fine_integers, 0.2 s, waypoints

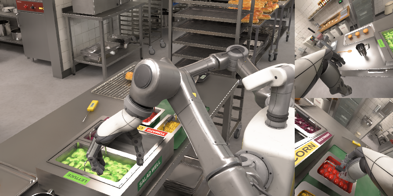R 690 -216 130, -11 -1 -99, 99 8 -12, 8, tips 17 40 135, 26 65 133, 6 65 132, -12 77 132. L 287 516 422, -10 -7 -99, -82 -56 12, 75, tips 11 -6 134, 25 -96 136, 6 -97 136, -11 -97 132. Base. Camera -146 1050 921, 50 -75 -44, -84 -55 -2
68976,-21625,12997,-20804,-22446,1300,839,1681,4032,13466,2576,6505,13319,648,6477,13229,-1166,7682,13156,28734,51554,42240,26814,-14215,-898,7466,1124,-570,13386,2494,-9641,13556,650,-9671,13560,-1121,-9715,13150,0,0,0

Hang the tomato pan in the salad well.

68872,-21611,13209,-20806,-22454,1291,0,2167,6543,12459,2372,5360,12853,592,5400,12673,-1169,7676,13159,28675,51562,42247,26815,-14215,-887,7483,1149,-643,13391,2497,-9658,13557,654,-9713,13557,-1126,-9738,13151,-3,14,0
